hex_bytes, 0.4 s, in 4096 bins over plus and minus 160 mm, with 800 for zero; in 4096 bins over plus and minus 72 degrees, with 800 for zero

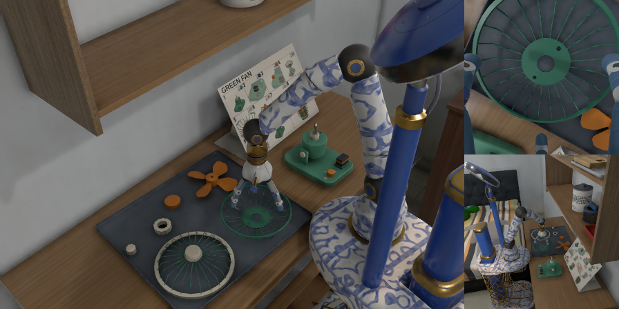R 34 1091 1071, 2 100 0, -78 1 63, 142, tips 0 -82 147, 71 41 147, -71 41 147. Base. Camera 1190, -3 65 76, 100 4 0

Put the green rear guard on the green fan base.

85E8268FC800800800000800800800800800800800800800800800800
